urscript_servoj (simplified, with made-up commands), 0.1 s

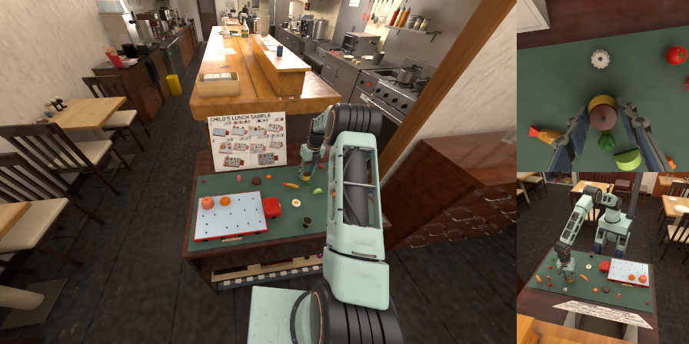R joints 5 57 0 69 -1 54 -25, 652 -56 51, 0 -1 -100, 35 -94 1, 45. Torso joints 368. Base. Camera 1 142 707, 70 6 -71, 8 -100 0
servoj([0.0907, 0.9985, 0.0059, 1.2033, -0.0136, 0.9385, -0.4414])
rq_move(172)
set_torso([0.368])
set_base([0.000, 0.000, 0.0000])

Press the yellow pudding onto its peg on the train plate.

servoj([0.0852, 0.9477, 0.0067, 1.2153, -0.0139, 0.9790, -0.4356])
rq_move(190)
